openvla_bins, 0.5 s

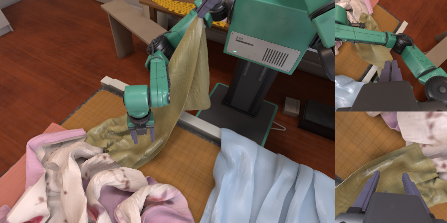R -84 101 739, 0 61 79, -99 11 -8, 49. L 92 -271 554, -46 39 80, -11 -92 38, 3. Camera 766, 0 -61 -79

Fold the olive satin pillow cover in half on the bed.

133 132 126 127 127 126 156 130 124 122 130 127 128 14
